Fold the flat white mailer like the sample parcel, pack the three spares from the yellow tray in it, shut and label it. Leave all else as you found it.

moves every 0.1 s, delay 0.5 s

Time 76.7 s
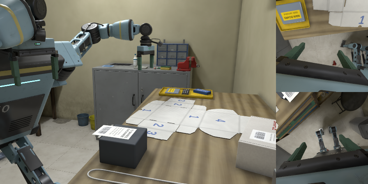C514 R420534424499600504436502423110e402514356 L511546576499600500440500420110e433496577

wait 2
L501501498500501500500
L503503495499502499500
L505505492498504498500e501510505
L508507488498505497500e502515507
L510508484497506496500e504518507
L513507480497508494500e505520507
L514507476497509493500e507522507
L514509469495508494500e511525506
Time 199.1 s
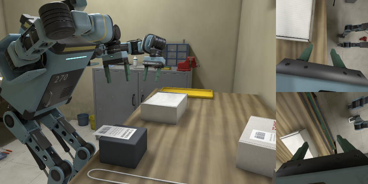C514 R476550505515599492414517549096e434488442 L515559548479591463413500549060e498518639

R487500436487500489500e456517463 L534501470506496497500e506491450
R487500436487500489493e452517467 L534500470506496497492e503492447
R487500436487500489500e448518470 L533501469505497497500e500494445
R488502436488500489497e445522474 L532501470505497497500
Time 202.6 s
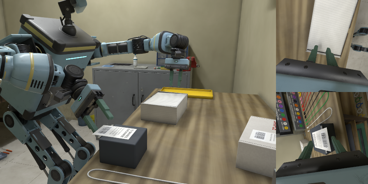C514 R473566412558559444440578520062e376515407 L544560520491597478408500539028e503513594

hold
hold
hold
hold
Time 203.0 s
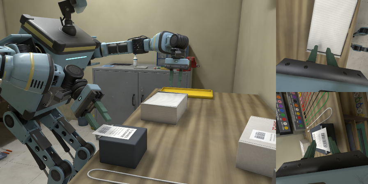C514 R473566412558559444440578520041e376515407 L544560520491597478408500540028e503513594

R499499500500500500479
hold
R500500500 L500500500
hold
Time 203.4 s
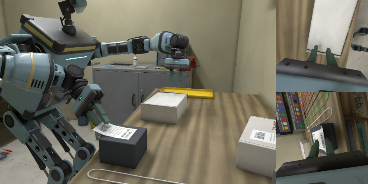C514 R473566412558559444440577520021e376515407 L544560520490597478408500539028e503513594

hold
hold
hold
R501492500
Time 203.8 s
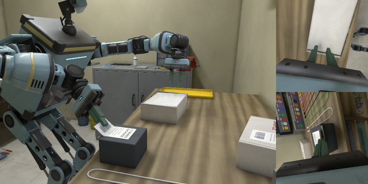C514 R473566412558559444440578520000e376515407 L544560520490597478408500539028e503513595

R503483499
R507475498
R510470497
R515462502499501499500
R519459510499501497500
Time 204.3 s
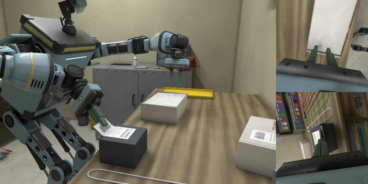C514 R473566412558560444440577520000e375515407 L544560520491597478408500539028e503513595

R524471527499501497500e534478507
R527488542499502497500
R528498549499502497500
R528501550499501497500e556488520
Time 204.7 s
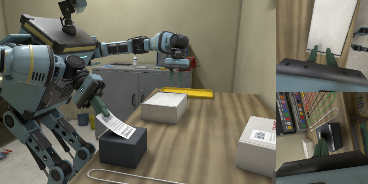C514 R476554411558559444440578520000e378511408 L544560520491597478408500539028e503513595

R528501550499501496500e556489525
R527501550499501496500e554492529
R527501550499501497500e551494532
R527501550499501497500
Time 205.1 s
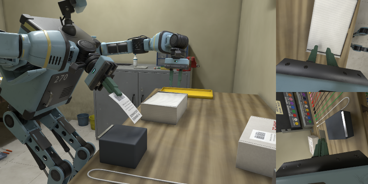C514 R487544424559556442444580520000e396503412 L544560520491597478408500539028e503513595

R527500550500502497500
R526501550500502497500
R526502550499501497500
R527503549
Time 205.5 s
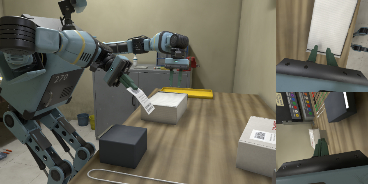C514 R499545446560552440448583520000e420499424 L544560520491597478408500539028e503513594

R527505549499500499500e531505548
R525506547500500499500e526505547
R519506537
R513505524
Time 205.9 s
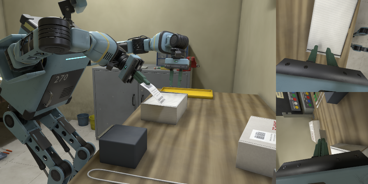C514 R511545467561549437452585520000e439500442 L544560520491597478408500539028e503513594

R506503511
hold
hold
hold
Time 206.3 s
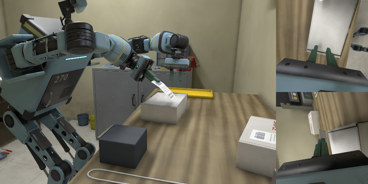C514 R522547487561547436454586520000e451503461 L544560521491597478408500539028e503513595

hold
hold
hold
hold
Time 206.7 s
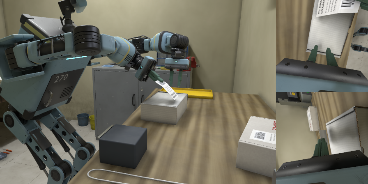C514 R525548491561547437454586520000e452504464 L544560520491597478408500540028e503513595

hold
R503507500499502500500
R505513500498503500500
R502514502
R495510504e501498505 L499500498
R491511504e500492506 L495500487
R490512504 L490501475
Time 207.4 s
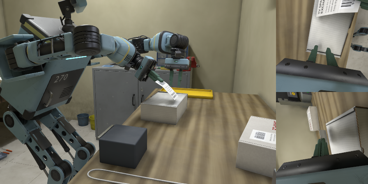C514 R525548491561547437454586520000e452505464 L544560520491597478408500539028e503513595

R490516504 L488501469
R491519503 L488502469
R494518503 L488502469500499500500
R496515502 L488503469
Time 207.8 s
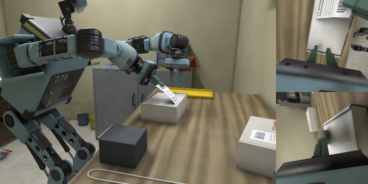C514 R524554492560546434454587520000e453505467 L544560520491597478408500539028e502513593

R498511501 L488506470
R499507500 L488510472
R500504500 L489515474
L491519478
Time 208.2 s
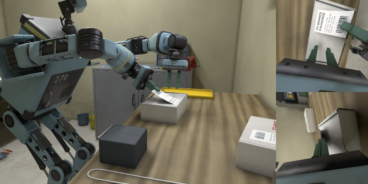C514 R521561494559546434454587520000e454508468 L538560507490597478408500539028e499514581

L495517487
L499512496
L501508500500500500500
L500509500
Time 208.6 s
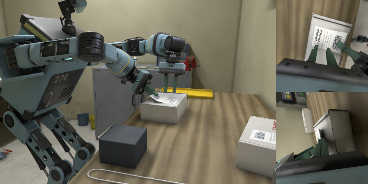C514 R520565494559546434454587520000e455510469 L533564494491597478408500539028e495516569

L500509500
hold
hold
R500497500499500499514
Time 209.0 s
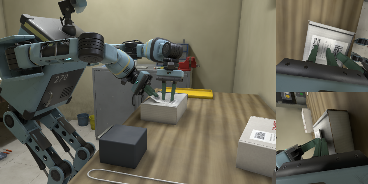C514 R520566494559547434454586520000e455511469 L531569490491597477408500539028e493519566

R500496500
R495496505
R491494510e500489507 Le501504500
R487492513e500482513
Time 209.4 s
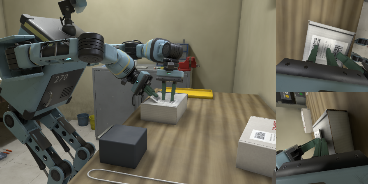C514 R520566494559547434453586520000e455511468 L531569490491597477408500539028e493519566

R484491513500500501505e499482511 L500507500
R481492504e496482501 L500500500
R479495493501500500505e494482494 L500492500501500501517
R477494487e492481489 L498489501
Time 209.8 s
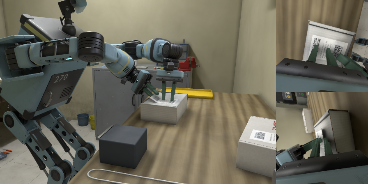C514 R518564496559546434454587519014e455508470 L531569490491597477408501539028e493519566

R478494488e492482491 L494490502500500500526
R486497494e495489496 L493495504e506494512
R496499498 L494495503
L497497502
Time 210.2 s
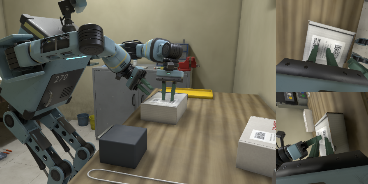C514 R511560499559546434454587519024e453500471 L531569490491597478408500539029e492518565

L499499501
hold
R500500500
hold
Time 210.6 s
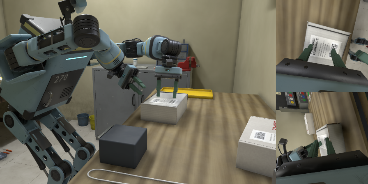C514 R503558495560546434454587520024e451495469 L529565490491597478408500539062e494515569

hold
hold
L501500500
hold
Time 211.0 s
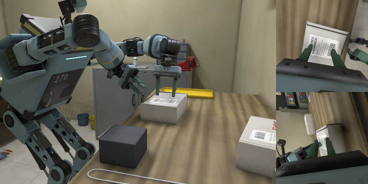C514 R503558495559546434454587520024e451495469 L528565491491597478408500539062e495515570

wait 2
L495503502500500500508
L492506503
L494509503
L498512501
L500513500
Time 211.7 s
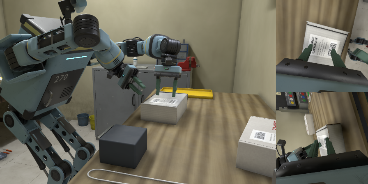C514 R503558495559546434454587520024e451495469 L529564491491597478408500539062e495515570

L500512500
L500509500
hold
hold
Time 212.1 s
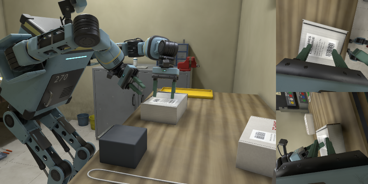C514 R503558495559546434454587520024e451495469 L526568492491597478408500539070e496517573

L500508500499500497500
L500508500498500493500
L500508500
L500509500500500499500
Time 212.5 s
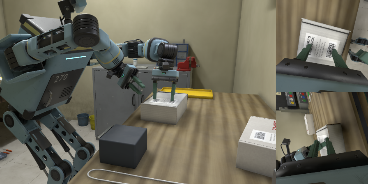C514 R503558495559546434454587520024e451495469 L526569492492597477408501538069e497518574

hold
hold
R494495492500500500513 L501486504
R488489483500500500527 L503465512500501499504e503480512
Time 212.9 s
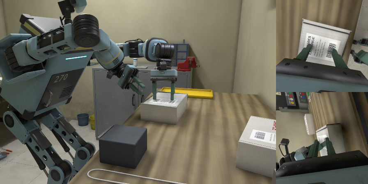C514 R503558495559546434454587520024e451495469 L526569492498597475408508538069e498517577

R485485480 L507458527e506475531
R484485481500500500518 L509469543499500499506
R486486481 L512478552
R486489481499501501506 L512483553500500500503
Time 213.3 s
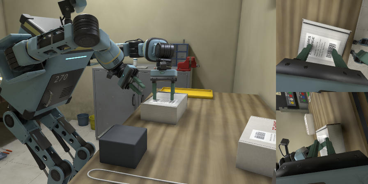C514 R502558494559546434454587520032e450494467 L526568493497597476408507538070e498517578

R489490485 L511482552e502491547
R492493491500500500500 L511483551e500490542
R496496496 L509487540
L506491526
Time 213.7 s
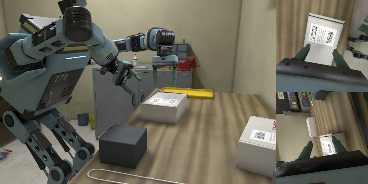C514 R496551485560546434454587520064e444489458 L530553509499597474408509538076e502509594

R501501499 L502496512
L501499504
hold
hold
